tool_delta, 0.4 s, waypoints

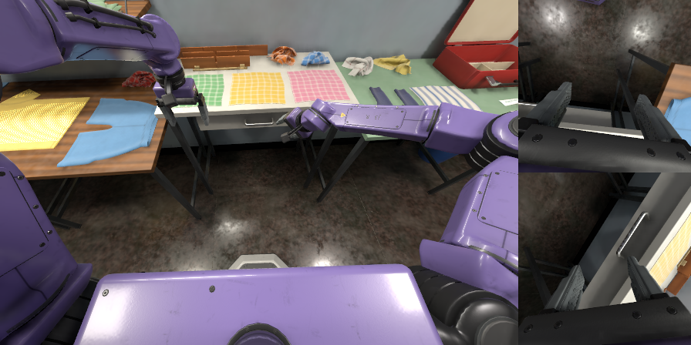R 106 482 503, -31 76 57, -71 -58 40, 65. L -218 375 426, 0 100 0, -100 0 -3, 94. Base. Camera 599, 0 85 53, 100 0 0

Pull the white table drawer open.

R520522546473476531493 L500500500 B500500500
